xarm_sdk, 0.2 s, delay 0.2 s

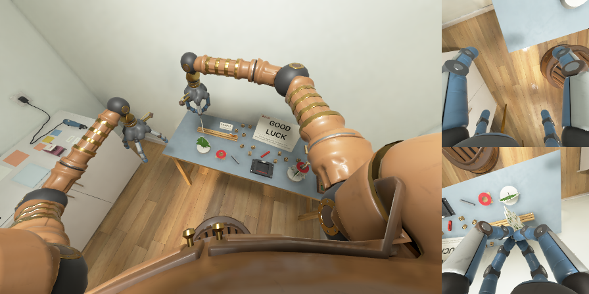R 765 -11 313, 1 -2 -100, 100 3 0, 14, tips 0 -18 176, 8 -1 170, 0 15 175, -11 0 172. L 661 324 214, 0 0 -100, 0 -100 0, 195, tips 0 110 179, 110 0 179, 0 -110 179, -110 0 179. Camera 107 -11 936, 52 -10 -84, -19 -98 0
right.set_servo_cartesian([764.5, -11.2, 312.6, 179.7, 1.2, 91.6])
right.set_gripper_position(60)
right.move_thumb(0.0, -18.4, 175.6)
right.move_index(7.8, -0.5, 170.4)
right.move_middle(0.3, 14.9, 174.7)
right.move_ring(-11.3, 0.1, 172.1)
left.set_servo_cartesian([661.2, 323.7, 213.9, 180.0, 0.1, 0.0])
left.set_gripper_position(850)
left.move_thumb(0.0, 109.7, 178.8)
left.move_index(109.8, 0.0, 178.8)
left.move_middle(0.0, -109.8, 178.8)
left.move_ring(-109.8, 0.0, 178.8)

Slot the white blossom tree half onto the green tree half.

right.set_servo_cartesian([724.3, -4.8, 322.1, 180.0, 1.7, 75.2])
right.set_gripper_position(0)
right.move_thumb(0.0, -11.2, 171.1)
right.move_index(3.4, -0.4, 167.1)
right.move_middle(0.1, 3.5, 168.1)
right.move_ring(-7.1, -0.6, 169.8)
left.set_servo_cartesian([661.2, 323.6, 213.9, 180.0, 0.1, 0.0])
